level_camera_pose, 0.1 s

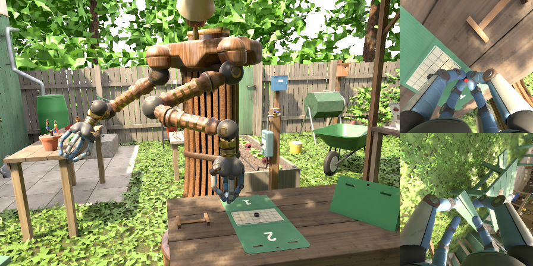R -648 363 1263, -44 77 -47, -87 -50 0, 50, tips 0 -35 179, 35 0 179, 0 35 179, -35 0 179. L 100 490 1022, 0 100 0, -99 0 -14, 9, tips 0 14 178, 15 0 179, 0 -14 179, -13 0 179. Base. Camera 552, -1 21 98, 100 3 0
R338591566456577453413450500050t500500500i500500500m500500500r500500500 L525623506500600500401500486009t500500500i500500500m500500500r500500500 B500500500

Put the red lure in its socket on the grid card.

L536623500500600500401500486000t500495497i493500496m500508496r508500496
